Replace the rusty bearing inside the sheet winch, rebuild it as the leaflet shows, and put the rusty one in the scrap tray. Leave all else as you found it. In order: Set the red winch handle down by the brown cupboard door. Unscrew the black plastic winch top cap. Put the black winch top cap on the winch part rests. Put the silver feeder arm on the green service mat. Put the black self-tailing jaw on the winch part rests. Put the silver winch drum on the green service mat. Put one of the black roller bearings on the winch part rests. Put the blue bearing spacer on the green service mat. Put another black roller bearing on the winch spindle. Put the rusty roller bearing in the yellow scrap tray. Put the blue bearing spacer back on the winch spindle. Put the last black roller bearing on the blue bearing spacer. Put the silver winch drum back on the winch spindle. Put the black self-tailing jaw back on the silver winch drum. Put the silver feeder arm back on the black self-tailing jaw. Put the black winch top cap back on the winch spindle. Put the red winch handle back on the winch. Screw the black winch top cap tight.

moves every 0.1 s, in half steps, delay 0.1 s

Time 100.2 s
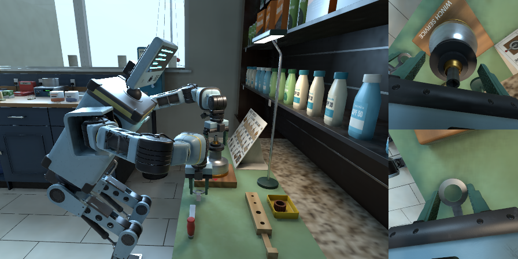C516 R506634466500600500600500494053e473561400 L527598513500600500585500552104e496541584

R507424517506498500500 L499422504500498500500
R511426523506498500500 L500424519500486500500
R513428528508500501500 L503436539500474500500
R517430531508500501500 L506462568500466500500e486476557
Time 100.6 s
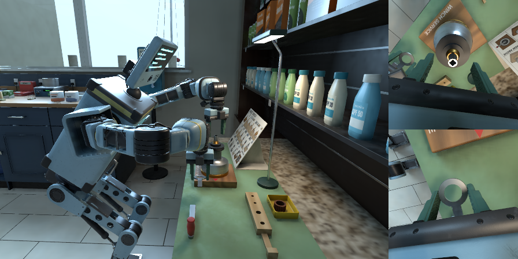C516 R508618469501600505600499494053e472553400 L527582514500600500583500556074e494534584

R516430533508500501500 L509488590500464500500e485486578
R516430533509500499500 L509504601500464500500e485498586
R517430531507500498500 L508512598500464500500e483508583
R515430531506498500500 L507526594500464500500e480512580
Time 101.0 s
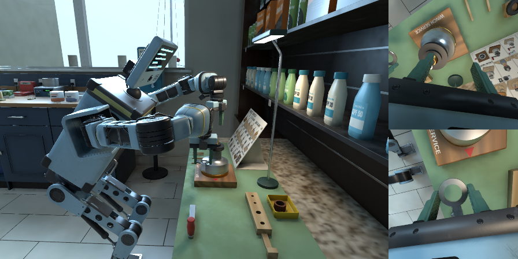C516 R511602477501599512600500494053e474548403 L529578532500600500566500576074e491531599

R516430533508498501500 L507540589501464503500e481518572
R517432536508500501500 L506552585501464503500e481524567
R520436541509500499500 L506560579500464500500e479528565
R526450552509500499500 L507562577500464500500e479530560
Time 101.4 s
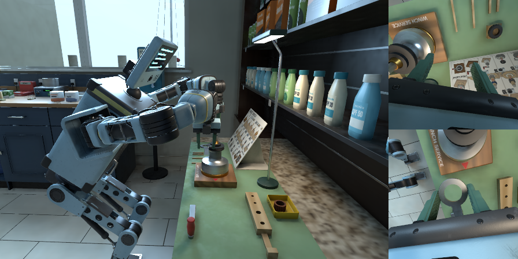C516 R515587484501598517600500495053e476542409 L530586552500600500543500590074e486535616

R532466560508500501500 L507562577500464500500e479530554
R534486567508500501500 L507564577500462500500e475528553
R533502569507500498500 L507564577500462500500
R532510564507500498500 L507562577500464500500
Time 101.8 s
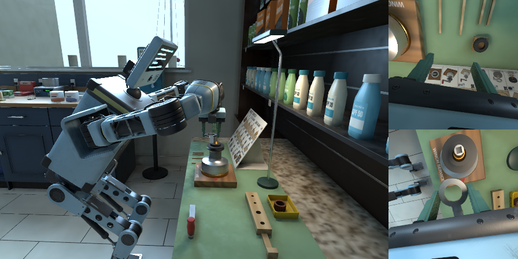C516 R521579496500597523600501495053e482539419 L531599568500600500516500599074e481541628

R530510559506500500500 L507562577500464500500
R525510545 L505566572500464500500
R517508531 L504568561500468500500
R507504515 L503562539502480501500
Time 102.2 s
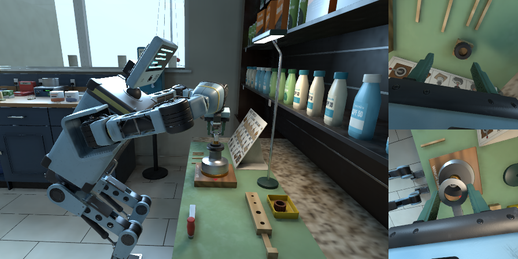C516 R527581508501596527600501495053e487541430 L532611583500600499492501600074e476549637

L502550518e499512504
L501528504
hold
hold
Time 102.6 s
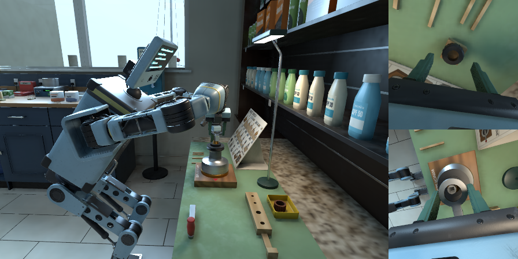C516 R529582511501596527600500495053e488541432 L533624590500600500480500598074e475553639

hold
R499520504500502500500 L499522497500498500500
R498542506e500512494 L499542497
R498552506500502500500 L500548500
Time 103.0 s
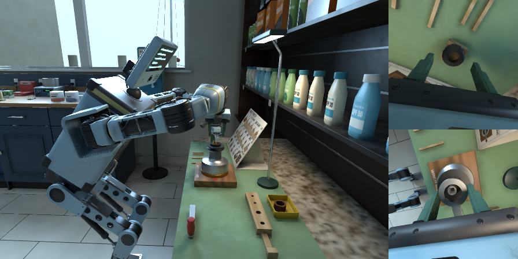C516 R529585511501596527600500494053e488541432 L533627590500600500479500598074e475553639

R499546502 L500538500499500497460
R498534499 L500520500499500497460
R498522499 L500508500500500500460
R500510500 L500502500500500500460
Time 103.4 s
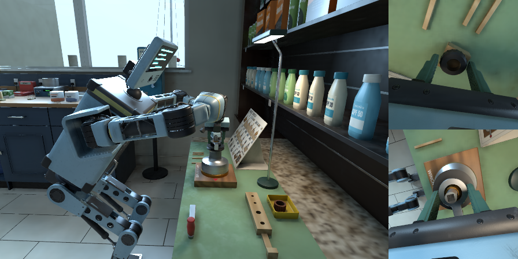C516 R528594511502596527600500493053e489545431 L533634590501600500479501598050e476557639

R500504500 L500502500500500500490
L500502500500500500490
L500502500500500500490
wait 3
R500498500500500500519 L500482500
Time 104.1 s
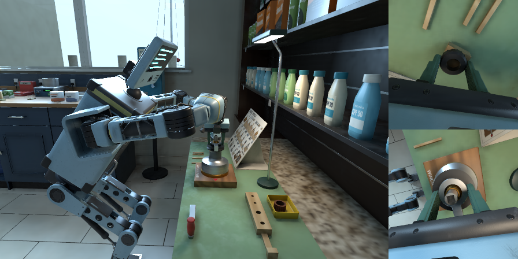C516 R528595511502596527600500493053e489546431 L533634590500600500479500598049e476557639

L500458500
R500496500 L499434497500490500500e492468504
R500494500 L498422493500480500500e496462501
R500476500 L500416483500474500500e498464495
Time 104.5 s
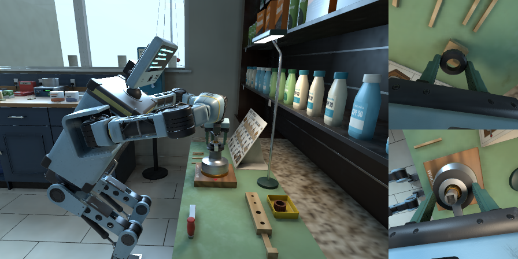C516 R528594511502596527600500493072e489546431 L533623589501600500474501597049e475554639

R501452498500500500478 L497420473499470502500e505464487
R498428493 L496424463499468502500
R491424482498500499500 L497430454500468500500
R482446454496500501500 L496436446500468500500
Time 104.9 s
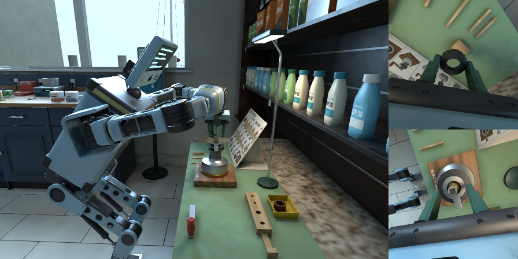C516 R528585511502596527600500493051e488541431 L532608584500600500456501590049e475546637

R473474425496500501500 L494440439499470502500
R468504404496498501500 L496444433499470502500
R466524399496498501500 L496446433500468500500e521462452
R464542403496500501500e454520414 L493446434500468500500e517460453
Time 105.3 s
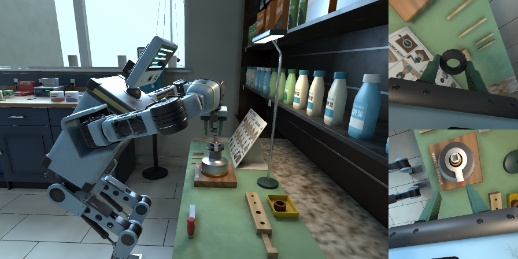C516 R522579494502597524600500494050e482539420 L531594570500600500434500575049e480539629

R465554407496500501500e451524421 L493446434500468500500e515462450
R468560410494500500500 L494446432500468500500
R470564411 L497448431500470500500
R469564413496498501500 L495456428498470499500
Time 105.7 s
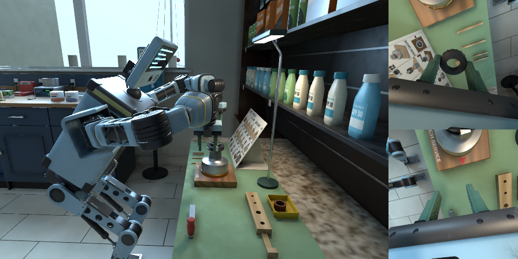C516 R514591474502598521600499494050e472544402 L530582555500600500417500556049e483531619

R469566413496498501500 L493468423499468502500
R469566413494500500500e440530447 L492480419499468502500e513476433
R469564413494500500500e436526452 L494494415500468500500e512480430
R469564413496500501500e435528456 L495508418501468498500e514490431
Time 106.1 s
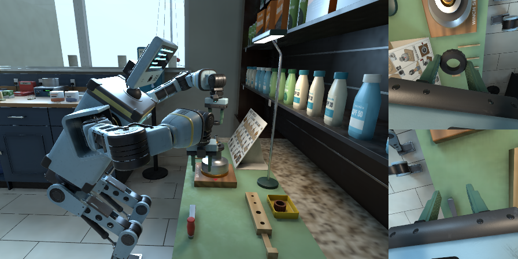C516 R508605455502598517600499495050e459552388 L529576538500600500406500535049e486525605

R469566413495500502500 L495516418498470499500e514498431
R472568418496498501500 L494518420498472499500e511500432
R474570429496498501500 L495518424500474500500e509504433
R482564454496500501500 L496514439500484500500e507506445
